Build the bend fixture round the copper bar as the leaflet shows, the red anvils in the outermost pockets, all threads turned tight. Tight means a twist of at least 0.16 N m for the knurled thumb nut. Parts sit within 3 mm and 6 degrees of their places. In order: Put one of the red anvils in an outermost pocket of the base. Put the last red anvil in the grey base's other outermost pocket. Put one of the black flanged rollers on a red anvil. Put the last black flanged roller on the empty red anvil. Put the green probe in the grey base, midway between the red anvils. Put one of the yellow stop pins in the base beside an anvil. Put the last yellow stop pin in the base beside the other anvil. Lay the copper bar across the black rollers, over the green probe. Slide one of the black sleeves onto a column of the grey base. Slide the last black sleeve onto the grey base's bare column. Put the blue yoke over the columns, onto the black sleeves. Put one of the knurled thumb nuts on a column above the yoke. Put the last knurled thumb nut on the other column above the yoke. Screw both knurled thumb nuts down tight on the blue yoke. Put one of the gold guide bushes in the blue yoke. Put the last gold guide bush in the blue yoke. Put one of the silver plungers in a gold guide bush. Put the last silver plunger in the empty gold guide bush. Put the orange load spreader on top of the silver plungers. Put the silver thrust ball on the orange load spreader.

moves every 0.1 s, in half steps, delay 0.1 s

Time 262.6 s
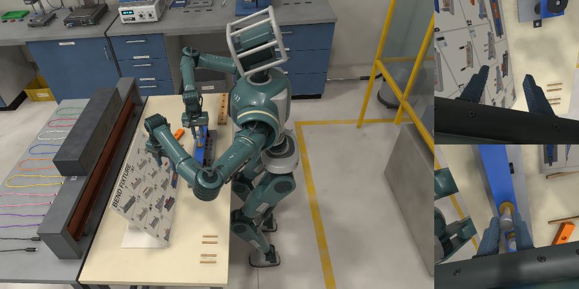C542 R459734520502600499400502505021e452673595 L430724469500600500590500457054e476687412

R502528501
R500520500
R500514500
hold
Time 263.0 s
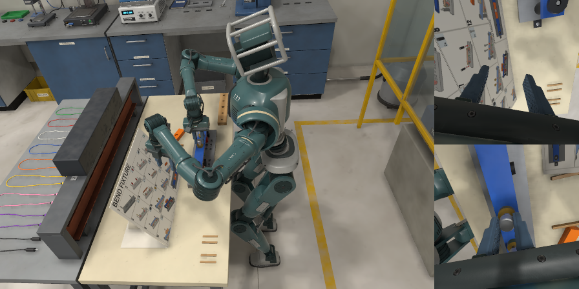C542 R459740520501600498400501505021e452675595 L430724469500600500590500457054e476687412

hold
R500504500500500500515
hold
hold
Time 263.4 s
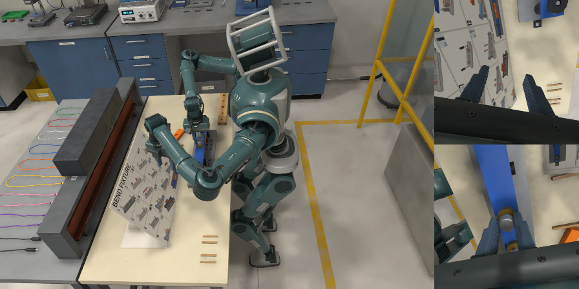C542 R459740520501600499400501505032e452675595 L430724469500600500590500457054e476687412

hold
R500496500
R500484500
R499470504500500500509
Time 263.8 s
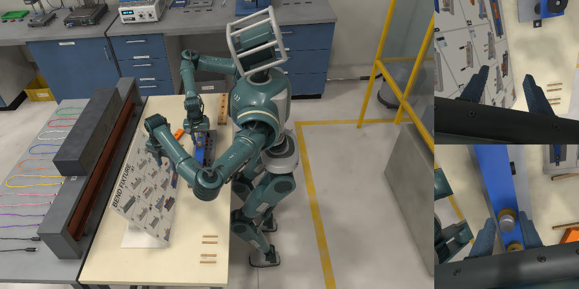C542 R459739520501600499400501505036e452675595 L430724469500600500590500457054e476687412

R495458522
R490456544
R484468572
R482484594
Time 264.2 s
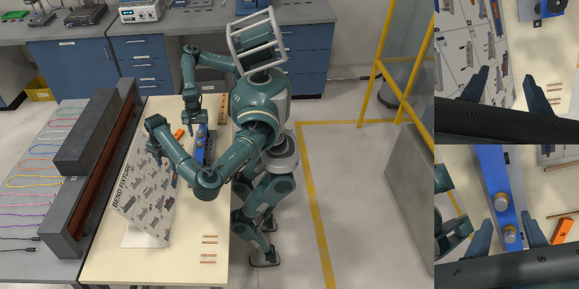C542 R457731529501600498400501505045e454671605 L430724469500600500590500457054e476687412

R478494604
R478500604
R478502604
R478500604
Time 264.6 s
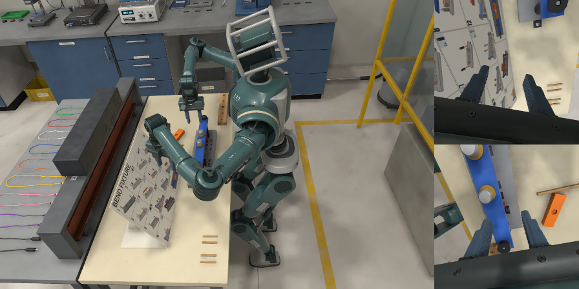C542 R452730552501600498400501505045e461674628 L430724469500600500590500457054e477687412

R477500606500502500500e558510590
R478500604
R478500604
R479500603
